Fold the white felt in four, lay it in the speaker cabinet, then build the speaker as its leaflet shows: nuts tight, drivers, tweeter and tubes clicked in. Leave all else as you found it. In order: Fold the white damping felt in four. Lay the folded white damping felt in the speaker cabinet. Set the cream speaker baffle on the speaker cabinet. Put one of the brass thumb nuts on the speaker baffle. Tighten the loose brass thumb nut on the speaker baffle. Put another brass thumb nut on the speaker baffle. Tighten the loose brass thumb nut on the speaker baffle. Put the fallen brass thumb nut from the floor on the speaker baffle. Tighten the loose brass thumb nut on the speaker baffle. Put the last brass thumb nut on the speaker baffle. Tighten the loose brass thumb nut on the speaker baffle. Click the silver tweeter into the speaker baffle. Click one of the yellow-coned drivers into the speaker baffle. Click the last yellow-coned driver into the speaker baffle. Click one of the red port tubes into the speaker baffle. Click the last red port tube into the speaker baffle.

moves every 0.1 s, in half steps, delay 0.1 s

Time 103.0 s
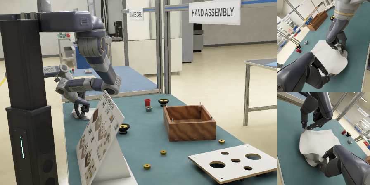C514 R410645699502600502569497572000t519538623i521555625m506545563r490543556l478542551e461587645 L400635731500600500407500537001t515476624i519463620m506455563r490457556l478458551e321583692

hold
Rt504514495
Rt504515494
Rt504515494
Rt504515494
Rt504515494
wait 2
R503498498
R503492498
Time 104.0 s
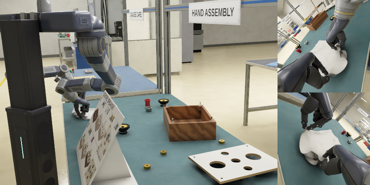C514 R409645699502600502569497573000t521543623i521559626m506545563r490543556l478542551e461587645 L400635731500600500407500537001t515476624i519463620m506455563r490457556l478458551e321583692

R502486499
R502480499
R501474497498502501500t502510495
R501470497
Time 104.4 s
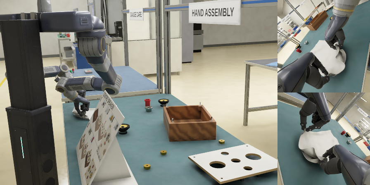C514 R410642699502600502569497572000t523547621i521563627m506545563r490543556l478542551e461586645 L401635731500600500407500537001t515476624i519463620m506455563r490457556l478458551e321583692

R501468497498500501500
R502470499498500504500
R502482499
hold
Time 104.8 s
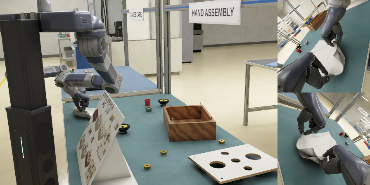C514 R410636699500600500569500572000t524548621i521563627m506545563r490543556l478542551e462585646 L400635731500600500407500537001t515476624i519463620m506455563r490457556l478458551e321583692

Ri500493499
hold
R501498497i500492498
hold
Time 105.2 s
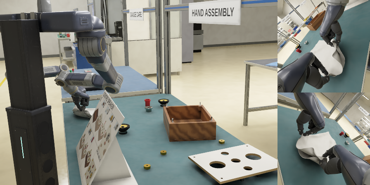C514 R410635699500600500570500572000t524549620i522564628m506545563r490543556l478542551e462585646 L401635731500600500407500537001t515476624i519463620m506455563r490457556l478458551e321583692

hold
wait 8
R517490500 L521490505500498500500
R534480504e529492500 L542478512500494500500
R548472506 L559472516501492502500
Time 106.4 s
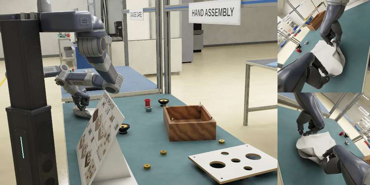C514 R411635699500600500569500572000t524549620i522564627m506545563r490543556l478542551e463585646 L402634731501600500407501536001t515476624i519463620m506455563r490457556l478458551e322582693

R553470507 L566470518501492502500
R554472509 L566470518500492500500
R553476507 L566472518502490499500
R553482507 L567480520502490499500e546478536
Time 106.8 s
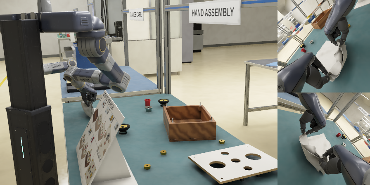C514 R422629701499600500570500572000t524549620i522564627m506545563r490543556l478542551e472583644 L415628736500600500405500530001t515476624i519463620m506455563r490457556l478458551e330579702

R556492508 L569492521502490499500
R557504510 L569504521502490499500
R556514508e536496478 L568514519500492500500
R556518508 L568518522500492500500
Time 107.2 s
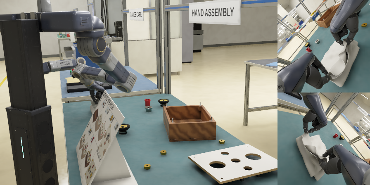C514 R434627704499600500569500572000t524549620i522564627m506545563r490543556l478542551e480583639 L430627741500600500403500523001t515476624i519463620m506455563r490457556l478458551e341575709

R556522508 L567522520502490499500
R553524507 L564524517502490499500
R548526506 L560526517502492499500
R541526506 L551524514502492499500
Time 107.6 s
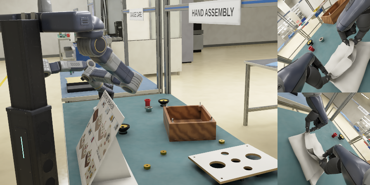C514 R446632706499600500569501572000t524549620i522564627m506545563r490543556l478542551e486583633 L445632746499600499401500517001t515476624i519463620m506455563r490457556l478458551e356574712

R532524505 L539524512502494499500
R527524504 L533524509502496499500
R526526502e509498492 L530526509502496499500
R526526502 L529526507502496499500
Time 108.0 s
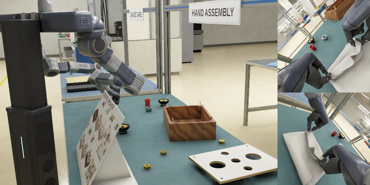C514 R454638707499600500569500572000t524549620i522564627m506545563r490543556l478542551e488584629 L455638749500600499401500512001t515476624i519463620m506455563r490457556l478458551e368572711

R521522503 L525522505502496499500
R512514499 L514512503
R503504498i499492498
hold
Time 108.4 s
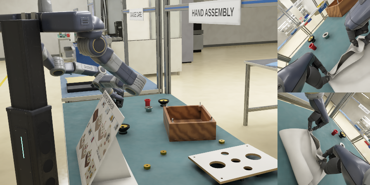C514 R458643708499600500569500572000t525550620i522564627m506545563r490543556l478542551e490584627 L460642751500600500400500510002t515476624i519463620m506455563r490457556l478458551e376571710

hold
hold
hold
hold
R499498498
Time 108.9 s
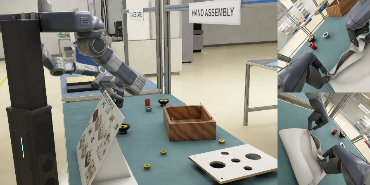C514 R458643708499600500570500572000t524550620i522564627m506545563r490543556l478542551e490584627 L460642751500600500400500510002t515476624i519463620m506455563r490457556l478458551e376572710

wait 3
R499500498t488475505i492500498m500499511r500497510l501497508 Lt502483496i501505497m500500501r500500501l500500501
Rt486466504i492505497 Lt501490498i499491503m500501505r500500503
Rt486463503i493507497l501498507 Lt501498500i497477505m500499507r500502508l501501504
Rt497487500i498506499m500500502r500500502l500500502 Lt501502500i497475504m500501509r500501506l501502505
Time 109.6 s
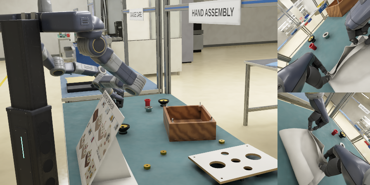C514 R458643708499600500570500572006t516533624i516564626m507543571r490540563l479539557e490584628 L460642751500600500400500510001t515474624i519461621m506455564r490457557l478458552e376572710

Rt503502500i500502500m500500501r500500501l500500501 Lt500505501i497474502m500501507
Rt504508500i500500501 Li498486501r500500502
Lr500500502l500500502
Rt501503500 Lm500500501
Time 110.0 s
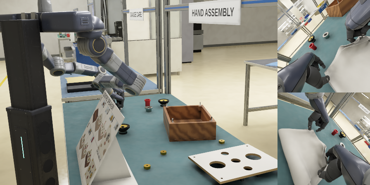C514 R458643708499600500570500572020t514521624i515570625m507543574r490540566l478539560e490584628 L460642751500600500400500510017t515476624i515431625m506456573r490459563l479460556e376572710

Lr500500502l500500502
R499498498500498500500 L499498498500498500500i500501500r500501501
Lr500501501
L498498497500500500500
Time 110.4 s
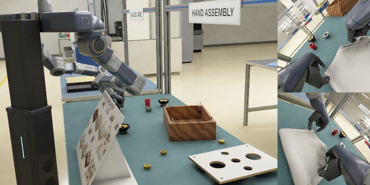C514 R458643708499600500569500572018t515524624i515570625m507543574r490540566l478539560e490584628 L460642751500600500400500509018t515476624i515430626m506457574r490459566l478460559e376572710

R508498497 L502498499l501501501
R521498495 L508496504
R530498494 L513494505
R533498495 L513494505
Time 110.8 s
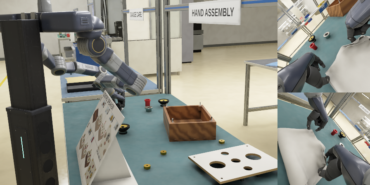C514 R461642708499600500569500572018t515524624i515570625m507543574r490540566l478539560e491584626 L461642752500600500400500509017t515476624i515431626m506457574r490460566l479461559e378571710

R530492494 L512490504
R527482494 L511482505
R517468493e518486498 L506468506
R507452493e517482503 L500452500
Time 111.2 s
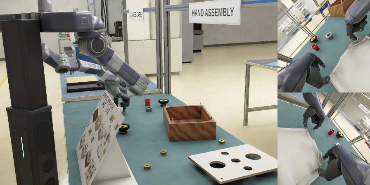C514 R467640707499600500569501572017t515524624i515570625m507543574r490540566l478539560e494583622 L465640754500600500400500509017t515476624i515431626m506457574r490460566l479461560e383568709

R490448492e508486509 L482446495500504500500
R470456491e497492517 L462452487500508500500e442496522
R449472489e487498523 L439472478500512500500
R435488486499498498500e479504526 L422490471500516500500
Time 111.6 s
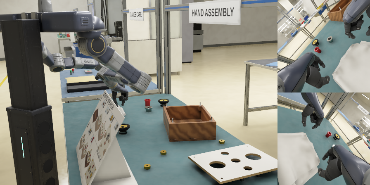C514 R464630705499600500569500572017t515524624i515570625m507543574r490540566l478539560e496580624 L460630752500600500401500513017t515476624i515431626m506457574r490460566l479461560e375567713

R428498483e473510528 L414500466498518501500
R427502484500498500500e469512528 L413502464498520501500
R429502485e469510528 L416502465500520500500
R432502485500498500500 L420502467500518500500
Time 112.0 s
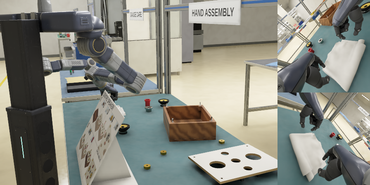C514 R448630702500600500568500573017t515524624i515570625m507543574r490540566l478539560e490582629 L441630746500600501404500527017t515476624i515431626m506457574r490460566l479461560e356572713

R442502486 L430502472498516501500
R456502489500498500500 L448502480498512501500
R474500494 L469500487498508501500
L488500493
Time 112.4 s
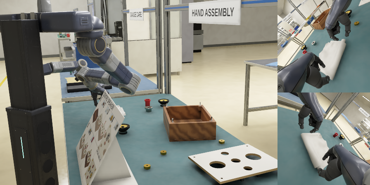C514 R437630700500600500567500574017t515524624i515570625m507543574r490540566l478539560e484584634 L428630741501600501407500536017t515476624i515431626m506457574r490460566l479461560e343576709

R501500497
hold
L501498497
R502506499503498498500t500491500i500508500 L501506497499498498500t500508500i500492500
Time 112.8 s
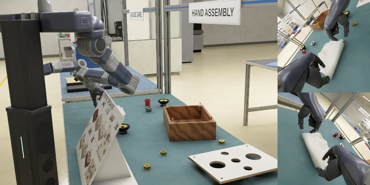C514 R437630700500600500567500574017t515524624i515570625m507543574r490540566l478539560e483584635 L427630740500600500407500537017t515476624i515431626m506457574r490460566l479461560e342576708

R507520503507496496500t500490500i500509500 L504520499497498492500t500510500i500490500
R509532506509496492500 L507530500497496488500
R512536507510496491500e501502494 L510534500497496488500t500504500
R512534507510496493500e504500495 L507534500496496491500
